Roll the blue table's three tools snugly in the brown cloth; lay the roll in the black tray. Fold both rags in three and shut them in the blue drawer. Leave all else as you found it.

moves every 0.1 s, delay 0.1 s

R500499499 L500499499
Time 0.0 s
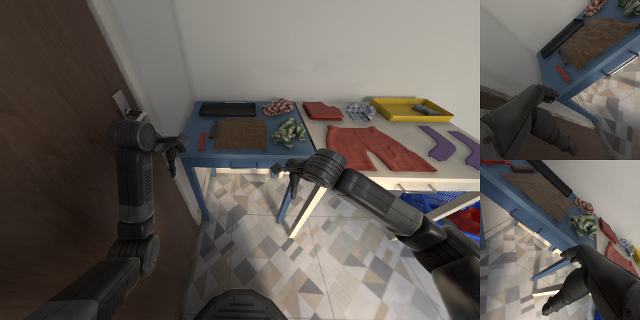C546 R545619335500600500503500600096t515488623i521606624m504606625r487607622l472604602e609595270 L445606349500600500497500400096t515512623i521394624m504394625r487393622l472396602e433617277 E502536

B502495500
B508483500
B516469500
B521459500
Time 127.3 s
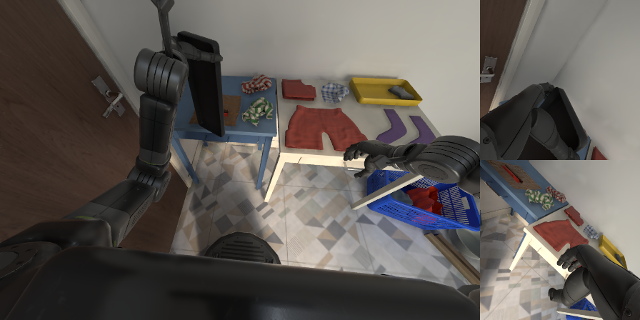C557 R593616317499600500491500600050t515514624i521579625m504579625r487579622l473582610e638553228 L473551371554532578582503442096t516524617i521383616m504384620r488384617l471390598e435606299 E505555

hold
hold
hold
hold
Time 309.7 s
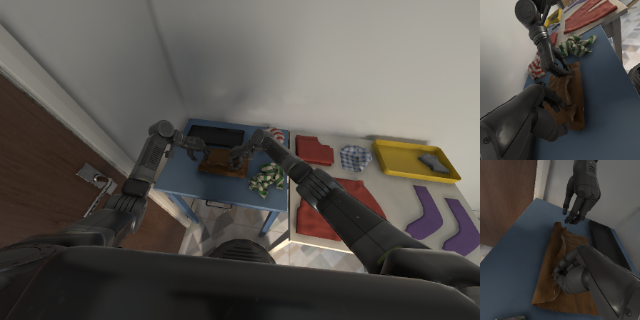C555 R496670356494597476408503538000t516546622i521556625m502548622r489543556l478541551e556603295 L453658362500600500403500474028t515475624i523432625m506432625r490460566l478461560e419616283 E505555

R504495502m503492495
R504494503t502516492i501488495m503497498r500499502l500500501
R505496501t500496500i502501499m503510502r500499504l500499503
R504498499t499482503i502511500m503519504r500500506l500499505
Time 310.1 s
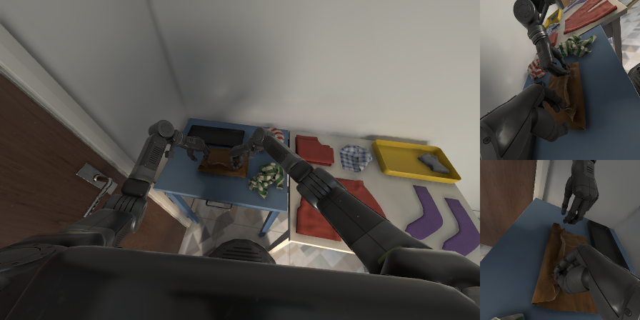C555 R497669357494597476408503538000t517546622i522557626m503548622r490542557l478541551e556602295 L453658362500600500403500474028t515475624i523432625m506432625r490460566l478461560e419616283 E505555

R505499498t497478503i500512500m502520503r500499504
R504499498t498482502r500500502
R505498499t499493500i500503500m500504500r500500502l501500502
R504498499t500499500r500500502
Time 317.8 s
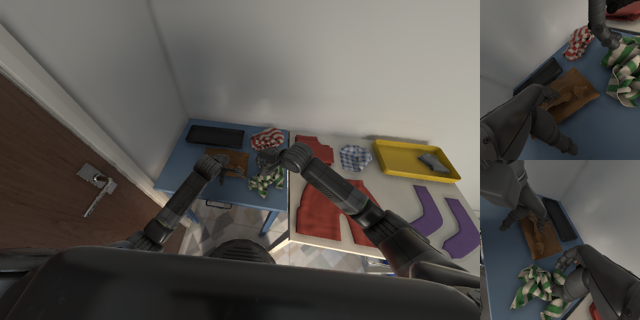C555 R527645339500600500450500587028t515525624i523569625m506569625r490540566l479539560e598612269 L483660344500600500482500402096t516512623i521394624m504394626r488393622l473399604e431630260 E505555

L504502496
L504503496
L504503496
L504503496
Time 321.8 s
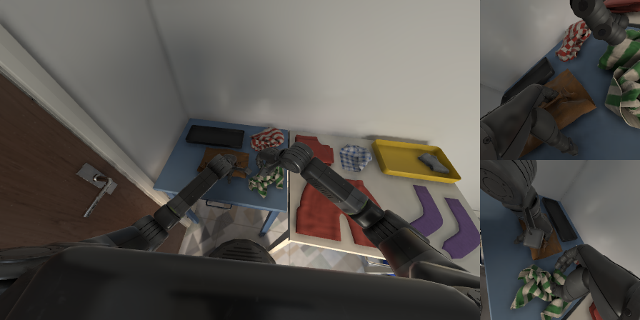C555 R526645339500600500450500587028t515525624i523569625m506569625r490540566l479539560e598612269 L491672352500600500482500402096t516512623i521394624m504394626r488393622l473399604e433627270 E505555

L500499500
hold
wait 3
L500495502
L500490505500500499500
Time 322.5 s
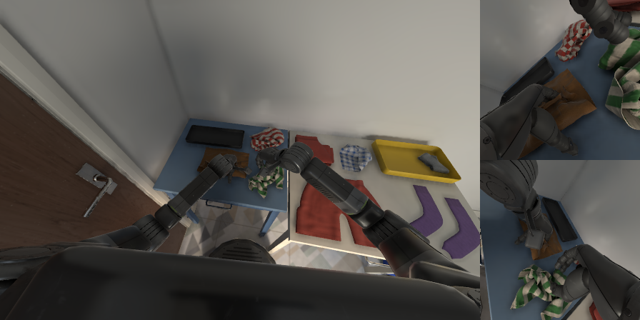C555 R526645339500600500450500587028t515525624i523569625m506569625r490540566l479539560e598612269 L491672353500600500482500402096t516512623i521394624m504394626r488393622l473399604e433627270 E505555

L498483503
L494479497
L491477494
L488478492
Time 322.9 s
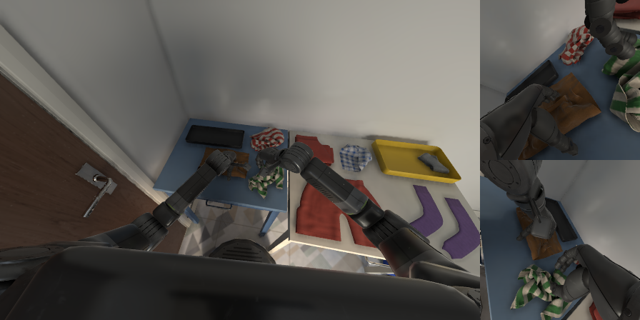C555 R526645339500600500450500587028t515525624i523569625m506569625r490540566l479539560e598612268 L490666353500600500482500402096t516512623i521394624m504394626r488393622l473399604e432627271 E505555

L481486490
L473494486
L468499484
L467499483
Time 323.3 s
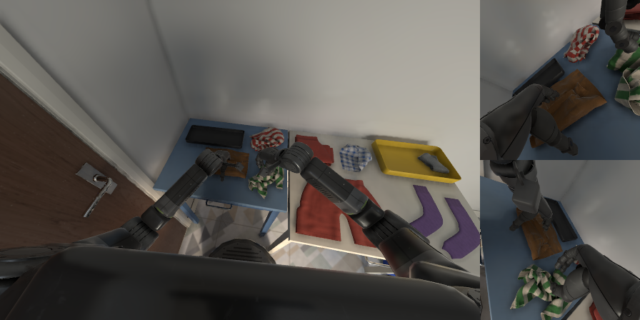C555 R526645339500600500450500587028t515525624i523569625m506569625r490540566l479539560e598612268 L482661349500600500482500402096t516512623i521394624m504394626r488393622l473399604e426626269 E505555

L468499483
L470499484
L480499489
hold
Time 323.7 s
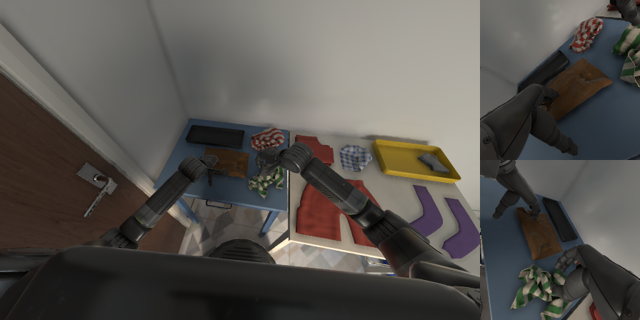C555 R526645339500600500450500587028t515525624i523569625m506569625r490540566l479539560e598612269 L470661343500600500482500402096t516512623i521394624m504394626r488393622l473399604e415625261 E505555

L499500499
hold
hold
L490504500
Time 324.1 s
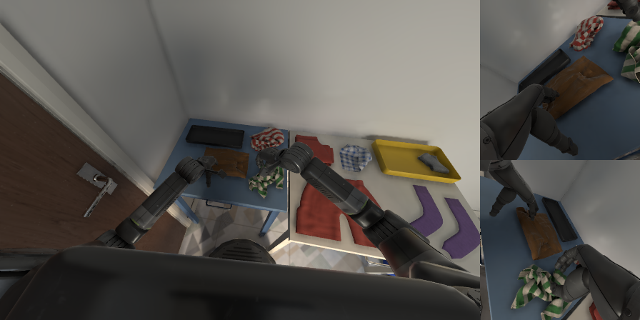C555 R526645339500600500450500587028t515525624i523569625m506569625r490540566l479539560e598612269 L469661343500600500482500402096t516512623i521394624m504394626r488393622l473399604e413624259 E505555

L480509499
L473512498
L476512498500500501500
L485511500
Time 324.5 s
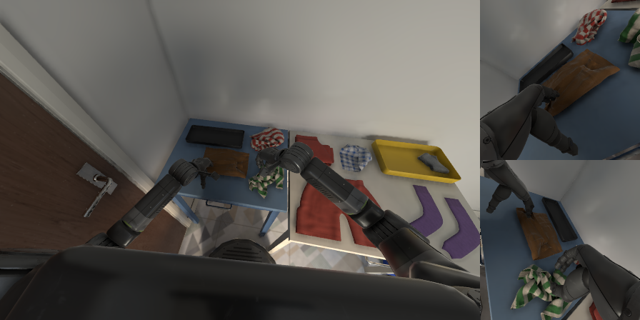C555 R526645339500600500450500587028t515525624i523569625m506569625r490540566l479539560e598612269 L462665342500600500482500402096t516512623i521394624m504394626r488393622l473399604e409623257 E505555

L494511502
L501507507
L503503513
L504499517
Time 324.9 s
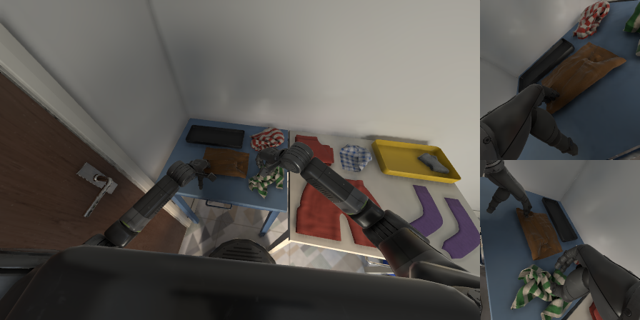C555 R527645339500600500450500587028t515525624i523569625m506569625r490540566l479539560e598612269 L459669344500600500482500402096t516512623i521394624m504394626r488393622l473399604e408622256 E505555

L503499517
L503499516
L503500515
L503501513e504498513
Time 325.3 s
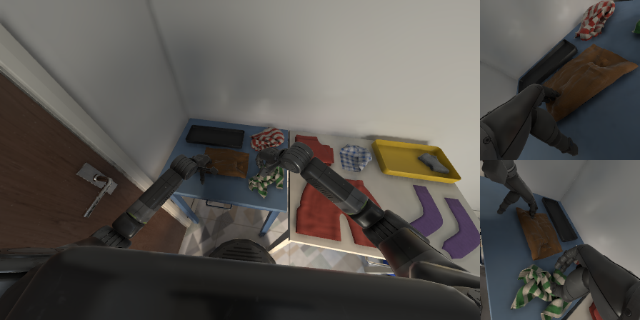C555 R526645339500600500450500587028t515525624i523569625m506569625r490540566l479539560e598612269 L460669351499600500482500402096t516512623i521394624m504394626r488393622l473399604e411623262 E505555

L502503512
L502505511500500500500
L503504511
L503500512
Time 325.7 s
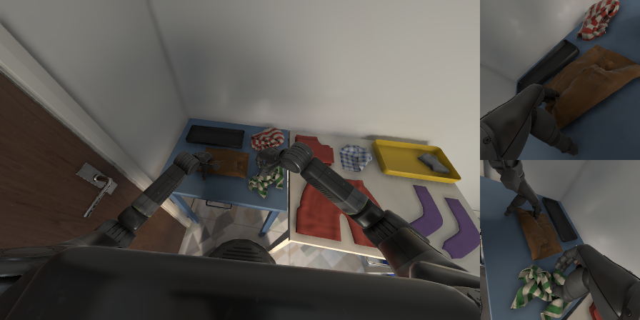C555 R526645339500600500450500587028t515525624i523569625m506569625r490540566l479539560e598612269 L461671356500600500482500402096t516512623i521394624m504394626r488393622l473399604e413622266 E505555

L503495511
L508488506
L513481499
L518477494
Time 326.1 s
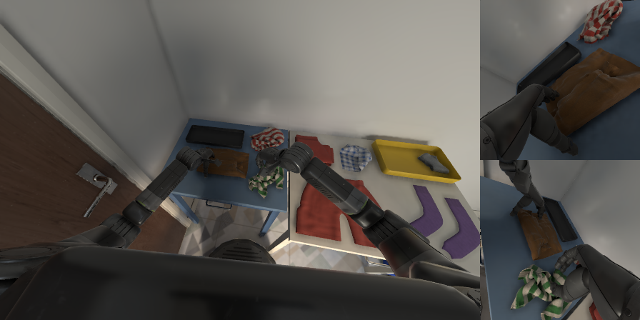C555 R526645339500600500450500587028t515525624i523569625m506569625r490540566l479539560e598612268 L463668359500600500482500402096t516512623i521394624m504394626r488393622l473399604e415622270 E505555

L518478493501500500500t499493502i500503501m500502500r500502500l499503502
L521485493504500499500t499490501i500508501m500508499r500508500l500505503
L524493492507500498500t500492501i500511501m500511500r500511500
L526499491509500498500t500496500i500506500m500511500r500511500l500504502
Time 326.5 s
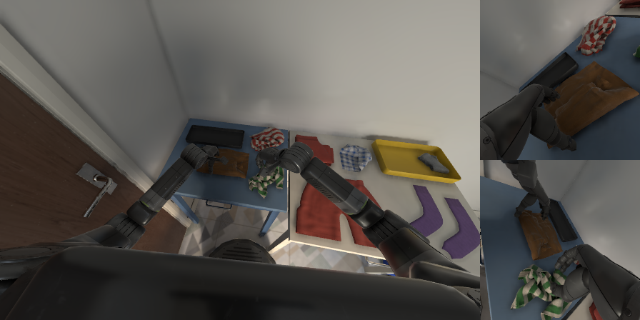C555 R526645339500600500450500587028t515525624i523569625m506569625r490540566l479539560e598612269 L471661357500600503482503402089t515504625i521401625m504400625r488399622l473403606e418623270 E505555

L524499491510500498500t500496500i500505500m500505500r500504500
L516499495t500499500i500501500m500499500r500503500
L507500497503500500500t500490501i500506501m500501500
Lt500498500i500502500
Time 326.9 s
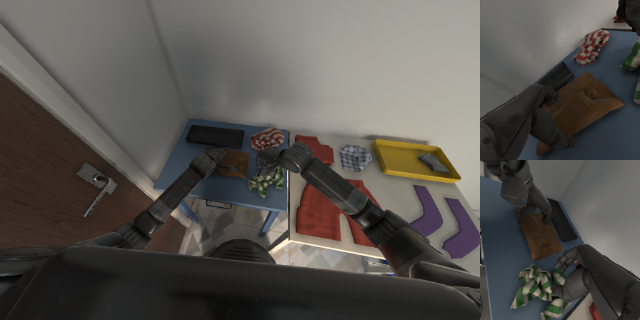C555 R526645339500600500450500587028t515525624i523569625m506569625r490540566l479539560e598612269 L479661355502599513483513402079t515500625i521406625m504406625r488407622l472406607e422626265 E505555

Lt500495500i500502500
Lt501487500i500507500m500504500
Lt500502500i500499500m500501500
hold
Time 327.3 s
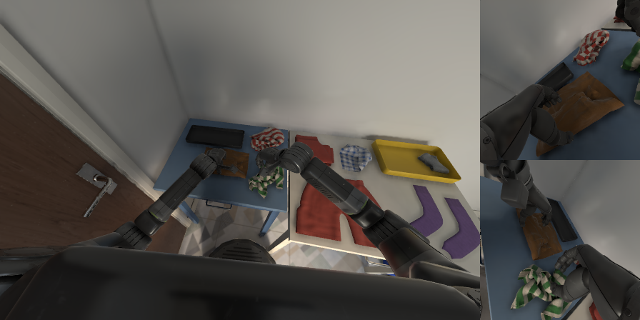C555 R526645339500600500450500587028t515525624i523569625m506569625r490540566l479539560e598612269 L479661355502599514483514402067t515492625i521411626m504409625r488408622l472406607e422626265 E505555

L499501500499500500500
L499504500t500503499m500499500
L499505501498499500500
L499506501
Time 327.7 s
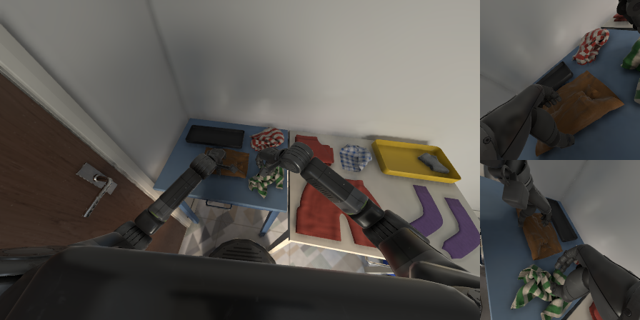C555 R526645339500600500450500587028t515525624i523569625m506569625r490540566l479539560e598612269 L479663355502599513483513402074t515498625i521408626m504409625r488408622l472406607e422626265 E505555

L499505501498499500500
L499505500
L500505500499499500500
L499505500498499501500
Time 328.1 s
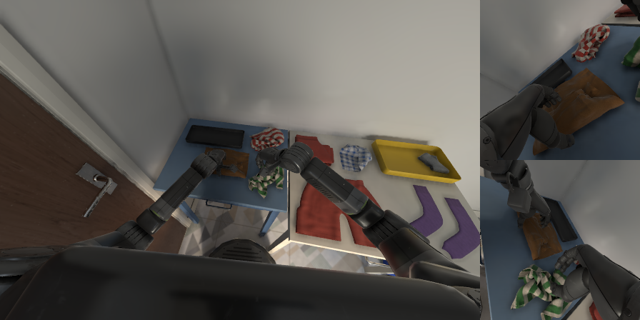C555 R526645339500600500450500587028t515525624i523569625m506569625r490540566l479539560e598612269 L478665356502599510484510402075t515498624i521408626m504408625r488408622l472406607e423626266 E505555

L499505501
L499505501498499500500
L499506501
L499505500499499500500
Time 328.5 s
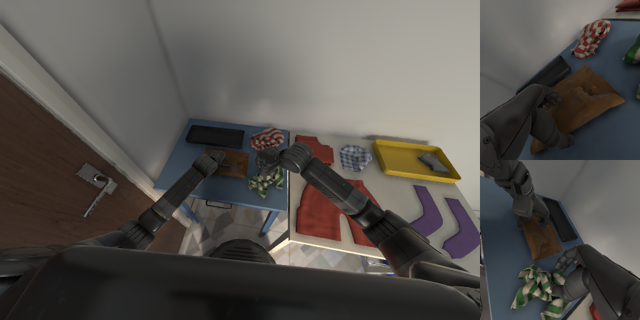C555 R526645339500600500450500587028t515525624i523569625m506569625r490540566l479539560e598612269 L478668356501600507485508401075t515498624i521408626m504408625r488408622l472406607e424626267 E505555

L500505500
L500505499
L500506499
L500505499
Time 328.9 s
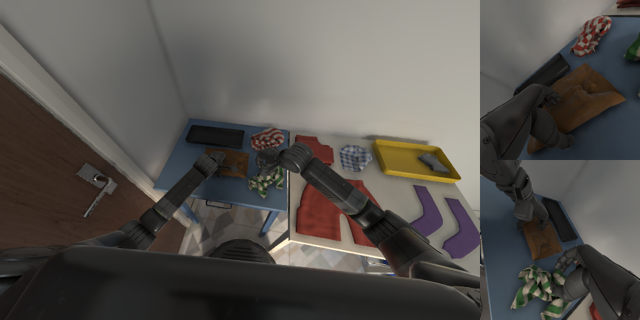C555 R526645339500600500450500587028t515525624i523569625m506569625r490540566l479539560e598612269 L478670356501600507486507401075t515498624i521408626m504408625r488408622l472406607e425627267 E505555

L500505500
L500505500
L500506500
L500504499
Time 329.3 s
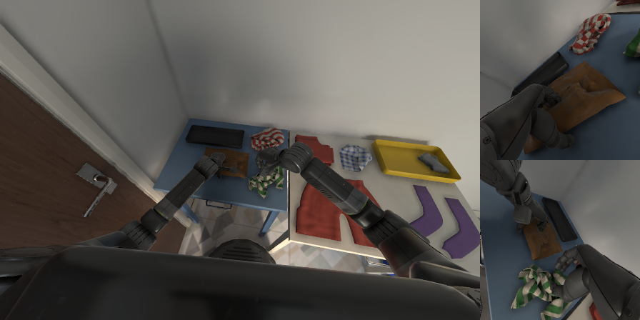C555 R526645339500600500450500587028t515525624i523569625m506569625r490540566l479539560e598612269 L478672356501600507486507401075t515498624i521408626m504408625r488408622l472406607e425627266 E505555

hold
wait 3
Lt500496500i500501500m500503500r500502500l500503501
Lt500494500i500504500m500505500r500504500l500504502
Lt500494500m500505500r500504500
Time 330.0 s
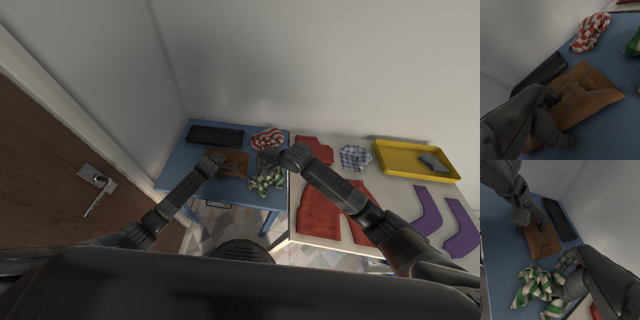C555 R526645339500600500450500587028t515525624i523569625m506569625r490540566l479539560e598612269 L478673356501600507486507401073t515497624i521409626m504409625r488408622l472407608e425627266 E505555

Lt500495500i500504500m500505500r500504500l500506501
Lt500495500i500504500m500505500r500504500l500504500
Lt500495500i500504500m500505500r500505500l500501499
Lt500496500i500504500m500505500r500505500l500498498
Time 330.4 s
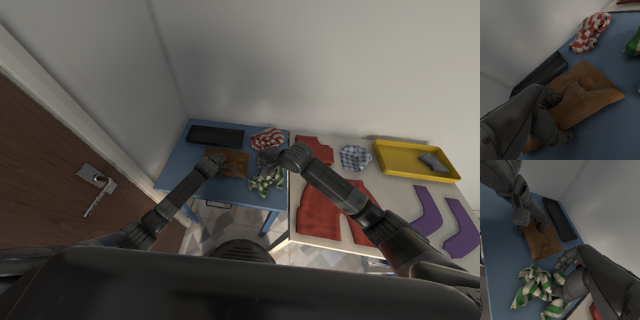C555 R526645339500600500450500587028t515525624i523569625m506569625r490540566l479539560e598612269 L478673356501600507486507401060t515490624i521414626m504416625r488414622l473416611e425627266 E505555

Lt500496500i500504500m500505500r500505500l499497498
Lt500496500i500504500m500505500r500505500l499497498
Lt500496500i500504500m500505500r500505500l499496498
Lt500496500i500505500m500505500r500505500l499492498
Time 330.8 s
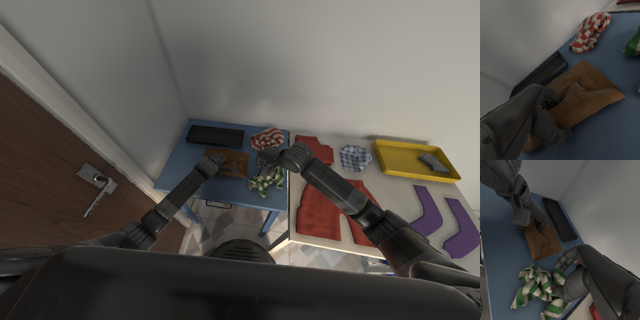C555 R526645339500600500450500587028t515525624i523569625m506569625r490540566l479539560e598612269 L478673356501600507486507401049t515485624i521419626m504422625r488420622l473418611e425627266 E505555

Lt500496500i500505500m500505500r500505500
Li500506500m500505500r500505500
Lt500496500i500506500m500505500r500505500
Li500506500m500506500r500505500
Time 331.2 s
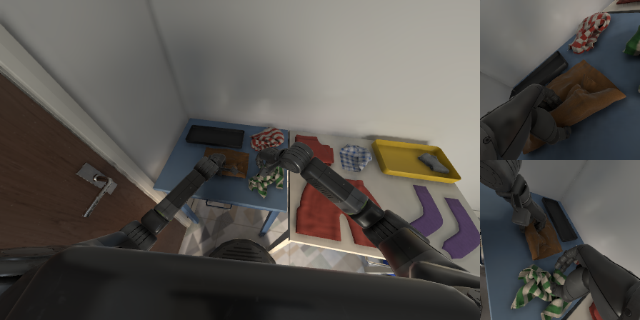C555 R526645339500600500450500587028t515525624i523569625m506569625r490540566l479539560e598612269 L478673356501600507486507401041t515482624i521425626m504427626r488427622l472410609e425627266 E505555

Li500507500m500506499r500506500
Lt500499500i500507500m500507499r500506500
Li500508499m500507499r500506499
Lt499498499i500509499m500507499r500507499
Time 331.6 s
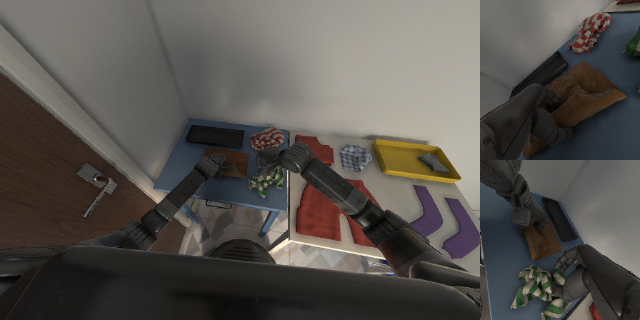C555 R526645339500600500450500587028t515525624i523569625m506569625r490540566l479539560e598612269 L478673356501600507486507401039t516484625i521430626m504431626r488432622l472410609e425627266 E505555

Lt499498499i500509499m500507499r500506499
Lt500498499i500508499m500506499r500506500
Lt500497500i500502499m500506499r500505500
Lt500496500m500506499r500506500
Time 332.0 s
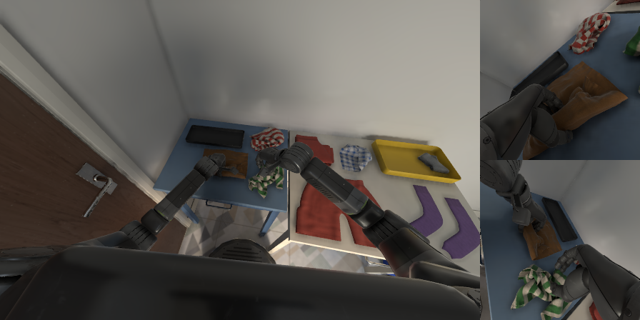C555 R526645339500600500450500587028t515525624i523569625m506569625r490540566l479539560e598612269 L478673356501600507486507401039t515490624i521436626m504436626r488438622l472410609e425627266 E505555

Lt500496500m500506499r500507499
Lm500504499r500507499
Lt499491500i500503500m500502499r500503499
Lt499486500i500505499m500503499r500503499
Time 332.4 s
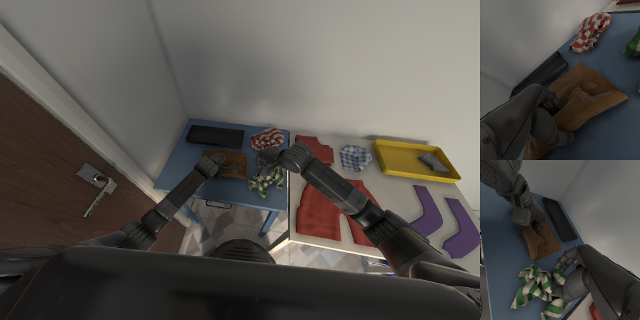C555 R526645339500600500450500587028t515525624i523569625m506569625r490540566l479539560e598612269 L478673356501600507486507401040t516492624i521436625m504439626r487441623l472410609e425627266 E505555

Lt499486499
Lr501504498
L500501500500500500500t499487499
hold
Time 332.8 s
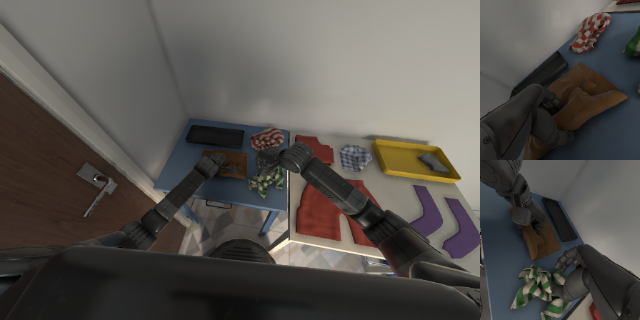C555 R526645339500600500450500587028t515525624i523569625m506569625r490540566l479539560e598612269 L478673356501600507486507401038t516491624i521437625m503439626r487441623l472410609e425627266 E505555

Lr500503499
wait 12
L500500499495500500500
L500500499490500501500
L500499500487501502500
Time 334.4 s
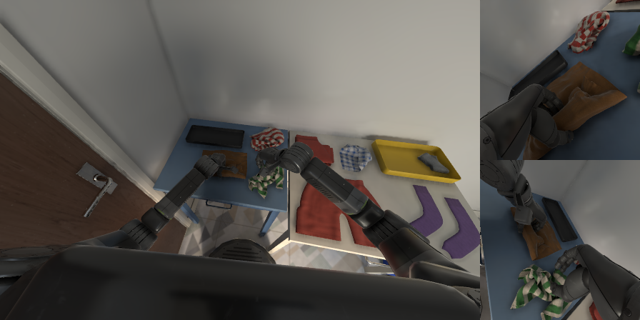C555 R526645339500600500450500587028t515525624i523569625m506569625r490540566l479539560e598612269 L478673356501600503485503401038t516490624i521437625m503439626r487441622l472410609e426627267 E505555

L500499500486501502500t500487499i500505498m501504498
L500498500486501501500t500486499i500506498
L500498499486500501500i500506499
L499498498487500502500
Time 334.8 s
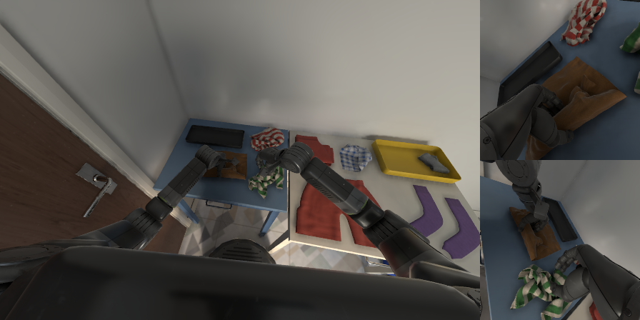C555 R526645339500600500450500587028t515525624i523569625m506569625r490540566l479539560e598612268 L478673355499599484484484403037t516490624i521437625m504439626r487442622l472410609e428624274 E505555

L499497496487501502500
L499497495487501502500m500504499
L499498494486501501500
L499498494487500501500t499487499m500505499
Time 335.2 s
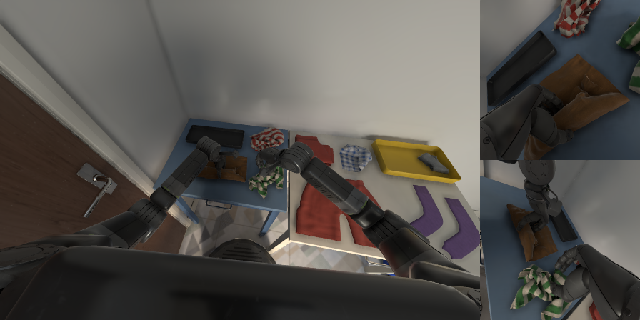C555 R526645339500600500450500587028t515525624i523569625m506569625r490540566l479539560e598612268 L477673353496594466484466407034t516487624i521438626m504440626r487442622l472410609e431622281 E505555

L499498495487500502500t499489499i500506499m500505499
L499498494487501502500t499490499
L499497493487501502500t499491499
L499498491486501502500t500495500i499504499m500504499
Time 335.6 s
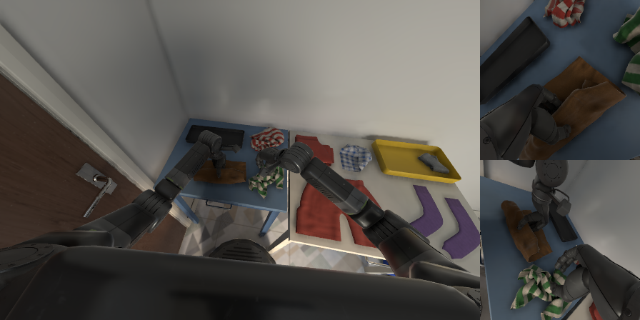C555 R526645339500600500450500587028t515525624i523569625m506569625r490540566l479539560e598612268 L477672350494586450484449415019t516478624i521443625m504444625r487444622l472410609e434619286 E505555

R500499499 L498498491486501502500t500496500i500504500m500504500
L498499491486501502500e507490514
L498499491487501502500t500496499i500504499m500503499r500501500e504488515
L498500490487500502500t500495499i499505499m500504499e503487516
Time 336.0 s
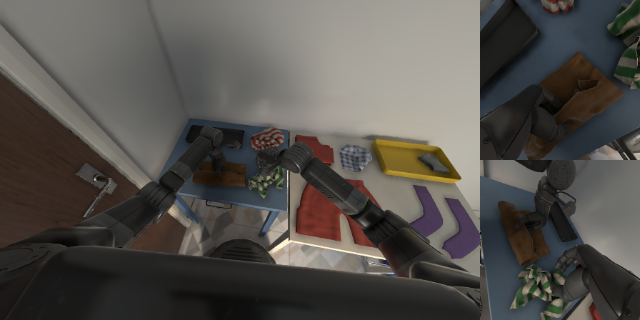C555 R526645339500600500450500587028t515525624i523569625m506569625r490540566l479539560e598612268 L476671347491575435485434426012t516474624i521447625m504448625r487444622l472410609e438615292 E505555

L498502489486500502500t500494499e506488514
L497503488485500502500i500504499r500501500
L498503488485500502500i500505499m500504499
L497504487485500501500t500493499
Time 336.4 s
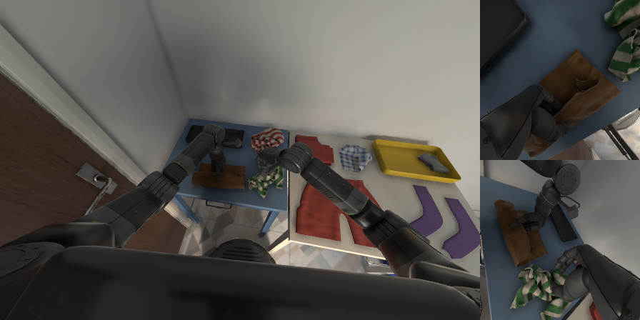C555 R526645339500600500450500587028t515525624i523569625m506569625r490540566l479539560e598612268 L476670344488563423487422438010t515474624i521448625m504449625r488445622l473413610e440611298 E505555

L497504487485500501500r500501500
L497504489489500500500t500491498i500505498m501504498
hold
Lr500501500
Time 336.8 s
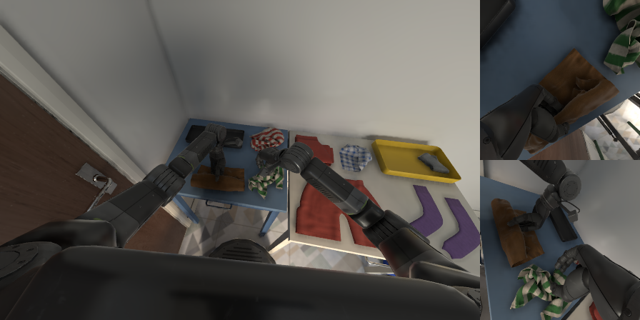C555 R526645339500600500450500587028t515525624i523569625m506569625r490540566l479539560e597612268 L475669341486551415489414450010t515475624i521450625m504450625r488446621l473416611e445607301 E505555

Lm500505499
hold
hold
hold
